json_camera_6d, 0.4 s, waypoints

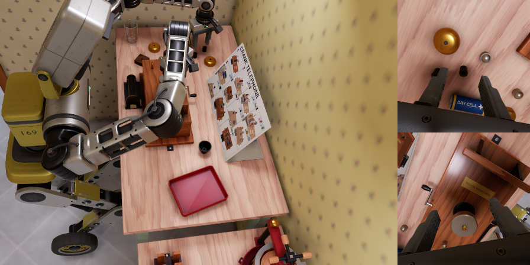R -80 -178 1191, -11 56 82, -63 60 -49, 75. L 9 -376 1465, -10 55 83, -89 32 -32, 47. Base. Camera 1844, 10 -55 -83
{"right": {"position": [-0.080, -0.178, 1.191], "rotation": [0.771, 0.568, -0.287, -0.627, 0.604, -0.491], "gripper": 0.075}, "left": {"position": [0.009, -0.376, 1.465], "rotation": [0.444, 0.769, -0.460, -0.891, 0.322, -0.321], "gripper": 0.047}, "base": [0.000, 0.000, 0.000]}

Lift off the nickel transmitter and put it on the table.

{"right": {"position": [-0.115, -0.209, 1.219], "rotation": [0.648, 0.666, -0.369, -0.755, 0.496, -0.430], "gripper": 0.075}, "left": {"position": [0.009, -0.376, 1.465], "rotation": [0.444, 0.768, -0.461, -0.891, 0.322, -0.321], "gripper": 0.047}, "base": [0.000, 0.000, 0.000]}
